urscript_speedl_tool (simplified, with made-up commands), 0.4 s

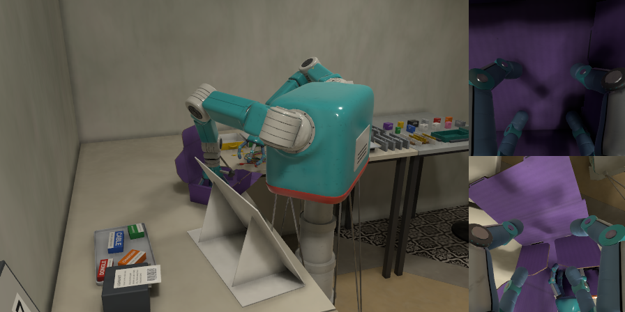R 58 633 1708, -35 90 -27, -5 -30 -95, 66, tips 0 -40 123, 40 0 123, 0 40 123, -40 0 123. L -92 703 1507, 0 100 1, 25 1 -97, 66, tips 0 40 123, 41 0 123, 0 -40 123, -41 0 123. Base. Camera 1538, 0 34 94, 100 1 0

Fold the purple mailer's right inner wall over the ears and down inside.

right: speedl(in_tool([0.093, -0.035, -0.015, 0.01, -0.61, 0.65]), a=5)
right: rq_move(121)
right: set_thumb([0.000, 0.000, 0.000])
right: set_index([0.000, 0.000, 0.000])
right: set_middle([0.000, 0.000, 0.000])
right: set_ring([0.000, 0.000, 0.000])
left: speedl(in_tool([0.000, 0.000, 0.000, 0.00, 0.00, 0.00]), a=5)
left: rq_move(121)
left: set_thumb([0.000, 0.000, 0.000])
left: set_index([-0.003, 0.000, 0.000])
left: set_middle([0.000, 0.000, 0.000])
left: set_ring([0.003, 0.000, 0.001])
set_base([0.000, 0.000, 0.000])
